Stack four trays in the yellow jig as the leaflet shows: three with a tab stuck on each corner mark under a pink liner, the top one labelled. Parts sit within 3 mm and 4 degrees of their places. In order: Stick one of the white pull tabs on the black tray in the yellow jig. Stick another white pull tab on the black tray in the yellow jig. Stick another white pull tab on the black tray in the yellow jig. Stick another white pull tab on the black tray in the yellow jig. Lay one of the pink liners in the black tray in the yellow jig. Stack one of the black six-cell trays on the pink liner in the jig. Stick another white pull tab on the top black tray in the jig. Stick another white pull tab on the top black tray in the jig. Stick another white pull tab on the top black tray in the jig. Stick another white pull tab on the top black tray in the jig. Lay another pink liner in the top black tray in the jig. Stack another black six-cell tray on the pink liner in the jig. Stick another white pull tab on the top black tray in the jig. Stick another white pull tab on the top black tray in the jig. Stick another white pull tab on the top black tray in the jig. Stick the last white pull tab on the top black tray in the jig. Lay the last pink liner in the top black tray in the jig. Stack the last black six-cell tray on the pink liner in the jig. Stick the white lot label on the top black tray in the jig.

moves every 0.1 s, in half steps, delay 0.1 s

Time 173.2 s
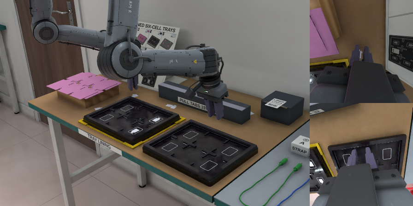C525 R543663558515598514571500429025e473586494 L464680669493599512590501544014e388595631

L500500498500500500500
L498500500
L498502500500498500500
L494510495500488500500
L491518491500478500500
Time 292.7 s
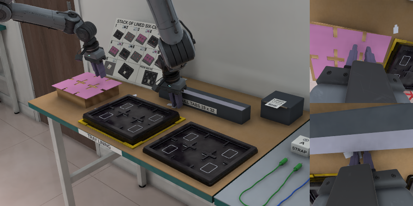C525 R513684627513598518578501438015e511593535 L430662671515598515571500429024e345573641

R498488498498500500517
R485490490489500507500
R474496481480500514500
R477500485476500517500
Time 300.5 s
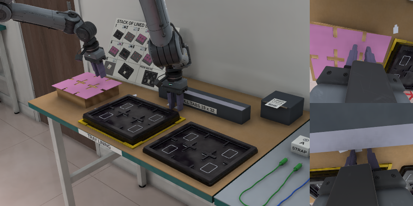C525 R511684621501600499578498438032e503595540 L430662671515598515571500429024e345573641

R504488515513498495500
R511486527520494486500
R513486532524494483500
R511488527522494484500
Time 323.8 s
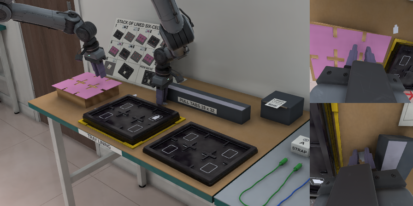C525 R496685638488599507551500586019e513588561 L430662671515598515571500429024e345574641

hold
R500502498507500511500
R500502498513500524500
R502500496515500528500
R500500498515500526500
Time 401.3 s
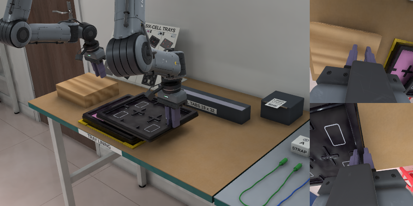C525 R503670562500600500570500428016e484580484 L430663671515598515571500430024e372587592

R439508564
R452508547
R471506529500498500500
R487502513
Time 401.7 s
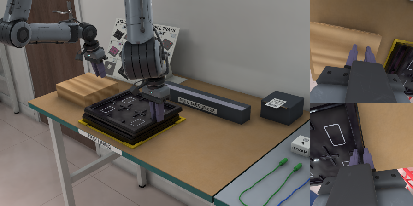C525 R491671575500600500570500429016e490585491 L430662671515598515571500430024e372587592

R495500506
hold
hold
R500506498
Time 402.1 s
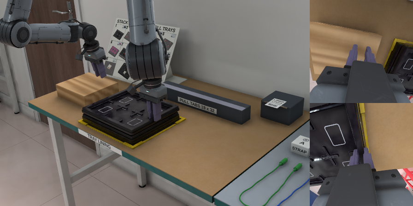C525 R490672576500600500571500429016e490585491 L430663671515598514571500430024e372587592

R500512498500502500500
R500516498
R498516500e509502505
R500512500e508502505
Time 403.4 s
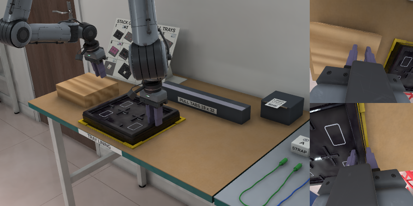C525 R490676575500600500571500429028e491586493 L430663671515598514571500430024e372587592

R518470500
R538468502502502498500
R560472505
R584478505502500498500
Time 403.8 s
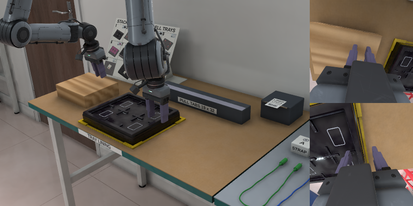C525 R496670576501600501570500429058e486585492 L430663671515598514571500430024e372587592

R598486505502500496500
R604490504502500496500
R606490506502500496500
R606490508
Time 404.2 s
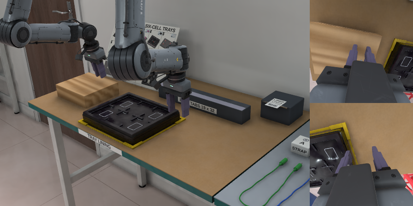C525 R518667576502600503570500429058e477589501 L430663671515598514571500430024e372587592

R606490506502500496500
R606490506
R606488504502502496500
R606488506502502496500
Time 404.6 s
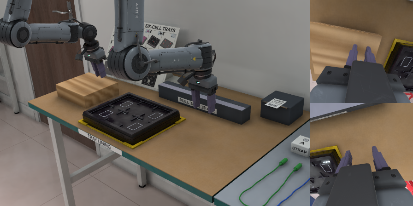C525 R541665577504600505570500429058e480594517 L430663671515598514571500430024e372587592

R606490504502500496500
R606490506502500496500
R606488506502500496500e579500535
R606488506502502496500
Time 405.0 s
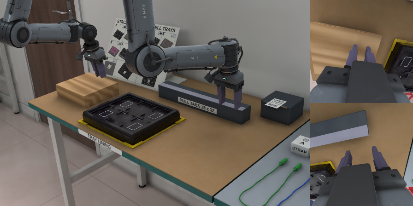C525 R565663578507600507570500428058e495596527 L430663671515598515571500430024e372587592

R606490504502502496500
R602492505
R596496505502500496500
R578500503
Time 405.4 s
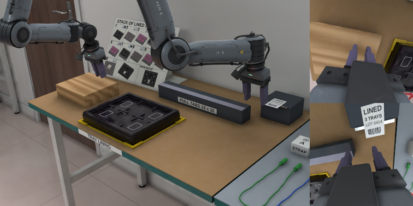C525 R588661579508599509569500428058e513592531 L430663671515598515571500430024e372587592

R556502500
R528502503
R508500501
hold
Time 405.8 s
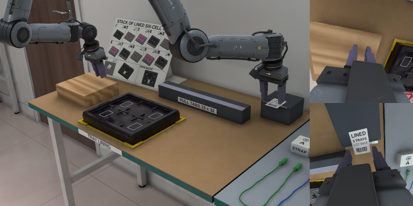C525 R598661579509599509569500428058e520590532 L430663671515598515571500430024e372587592

hold
R500518500502498498500
R500534500502494498500 L500500500
R500530498
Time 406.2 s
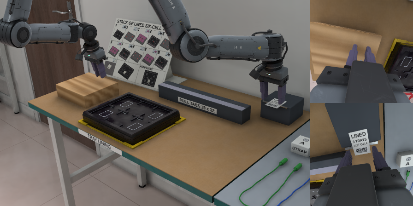C525 R598664579510599510570500429058e521589531 L430663671515598515571500430024e372587592

R502516500
hold
hold
hold
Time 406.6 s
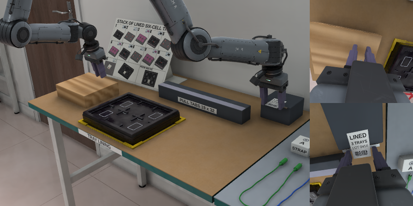C525 R598667579510599510571500430058e521589530 L430663671515598514571500430024e372587592

R498502500500500500494
hold
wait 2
R500502500500500500494
hold
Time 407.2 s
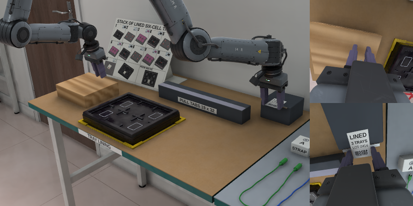C525 R598667579510599511571500430050e521589530 L430663671515598514571500430024e372587592

hold
hold
R500502500500500500494
hold
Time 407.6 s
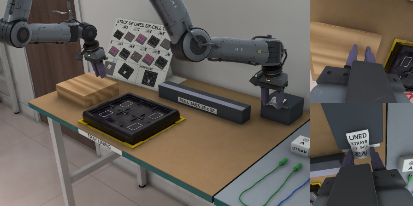C525 R598667579510599511571500430044e521589530 L430663671515598514571500430024e372587592

R500502500500500500497
hold
hold
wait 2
R500500500
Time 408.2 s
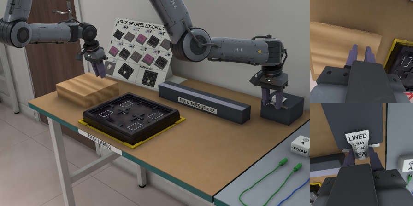C525 R598667579510599511571500430041e521589530 L430663671515598514571500430024e372587592

R500500500500500500503
hold
hold
hold
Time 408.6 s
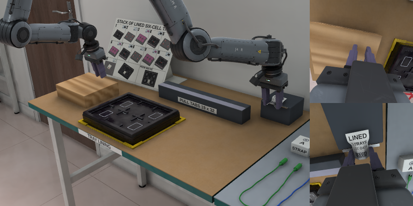C525 R598667579510599511571500430044e521589530 L430663671515598514571500430024e372587592

hold
R500498500500500500497
R500494500
R500490500500500500496
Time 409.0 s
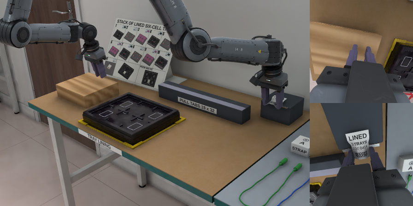C525 R598666579510599511571500430044e521589530 L430663671515598514571500430024e372587592

R500486500500500500509
R500484500
R500482500
R500478502
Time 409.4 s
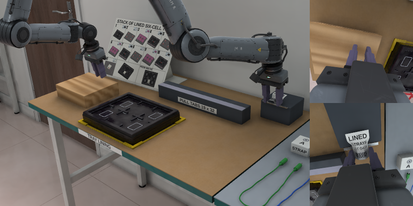C525 R598663579511599511571500430040e520590531 L430663671515598514571500430024e372587592

R500476502
R500484500
hold
hold
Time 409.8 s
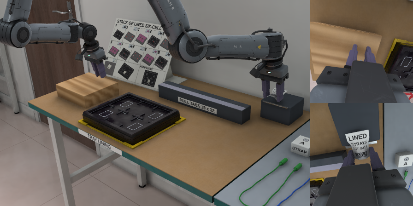C525 R598659579510599511571500430043e519590532 L430663671515598514571500430024e372587592

hold
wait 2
R474502501
R443504504
R415508503
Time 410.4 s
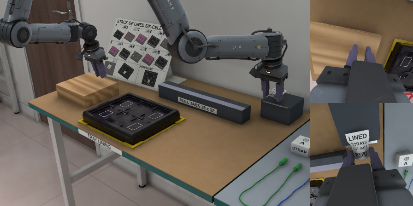C525 R594659579511599511571500430043e514592531 L431663671515598514571500430024e372587592

R403506503
R399506503
R397508505
R397508505
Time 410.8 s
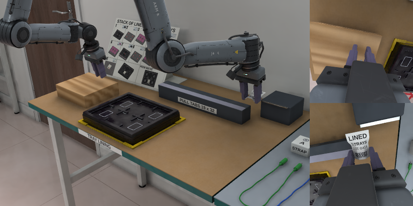C525 R573661580511599511571500430043e496595525 L430663671515598514571500430024e372587592

R397508505
R399508503
R399506503
R397506503
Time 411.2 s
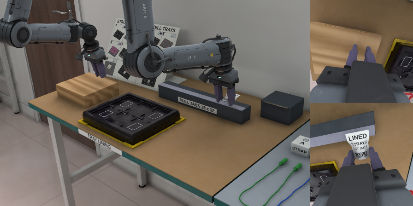C525 R550662582511599510571500430043e484594513 L430663671515598514571500430024e372587592

R397508505
R399508505500500502500
R399506505
R397506505
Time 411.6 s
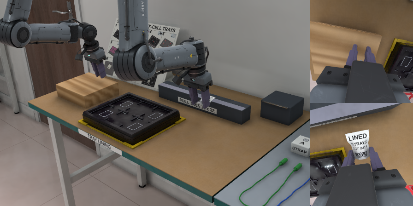C525 R527664583510599510571500430043e483589499 L430663671515598514571500430024e372587592

R397506505
R397506505
R395506504
R395508504
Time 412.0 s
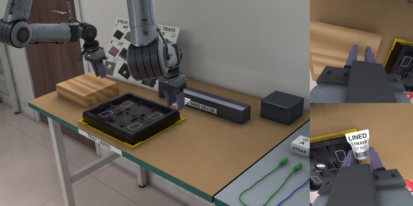C525 R504665584510599510571500430043e497585492 L430663671515598514571500430024e372587592

R395508504
R395508504500500502500
R395506502
R393506502
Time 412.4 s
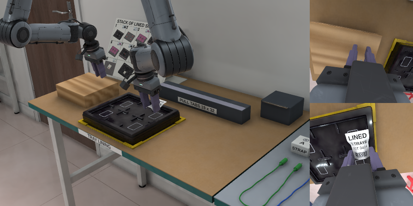C525 R482667586510599510571500429043e510587502 L430663671515598515571500430024e372587592

R395508502
R403514501e500522574
R415518501
R437522501
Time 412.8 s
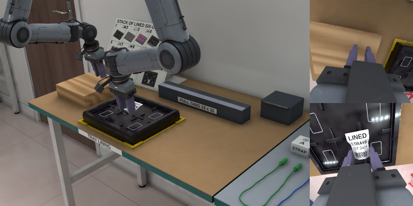C525 R460669586510599510571500429043e511592518 L430663671514598515571500430024e372587592

R454522501
R476514499
hold
hold
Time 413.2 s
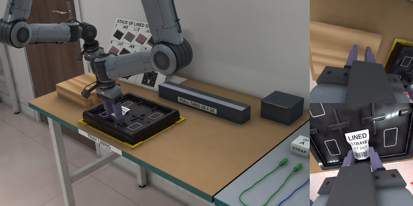C525 R452673587510599510571500429043e507593521 L430663671515598515571500430024e372587592

hold
hold
R498510502496502502500
R496520502493502505500
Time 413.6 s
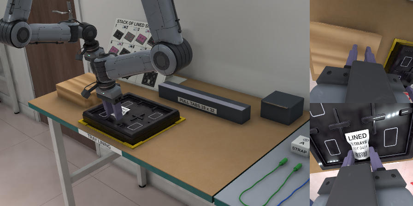C525 R452673587509599510571500429043e505593520 L430663671515598514571500430024e372587592

R494520501493500509500
R500516498491500509500
R502510498493500505500
R500508500496500504512
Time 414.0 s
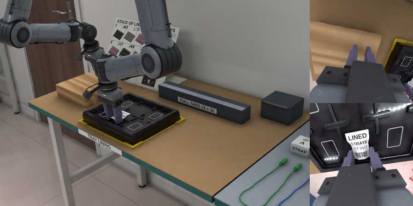C525 R452677587504600503570500429043e497594514 L430663671515598514571500430024e372587592

hold
hold
hold
R502500500
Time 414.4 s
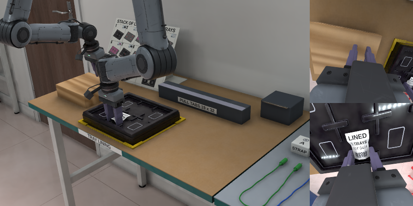C525 R452678587502600502570500429055e496594514 L430663671515598514571500430024e372587592

hold
hold
hold
R500490500
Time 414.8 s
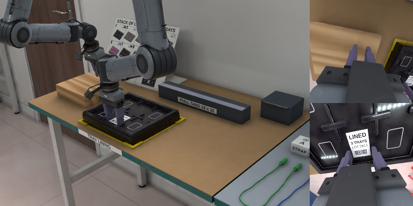C525 R452678587503600502570500429055e496594514 L430663671515598514571500430024e372587592

R504482504
R525484527498500504500
R543490545495500506500
R533496532
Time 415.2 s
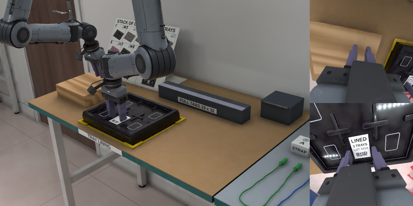C525 R457675592500600500570500429055e493594513 L430663671515598514571500430024e372587592

hold
hold
R500502500500500500468
hold
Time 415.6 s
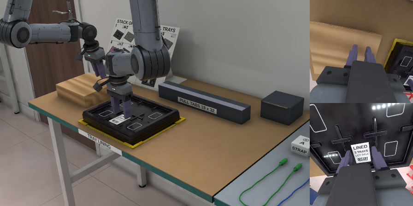C525 R459675593500600500571500429055e492594513 L430663671515598514571500430024e372587592

R500500500
hold
hold
hold
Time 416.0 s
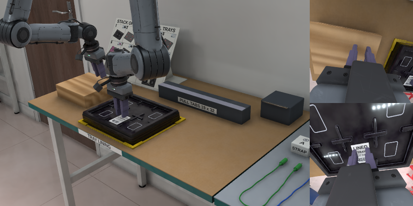C525 R459675593500600500571500429023e492594513 L430663671515598514571500430024e372587592

hold
R504510504
R507518507
R505518507
R500516502
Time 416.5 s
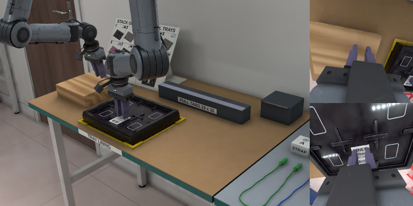C525 R460677594500600500570500429023e490594514 L430663671515598515571500430024e372587592

R498510500
hold
hold
R500506500
R500496500
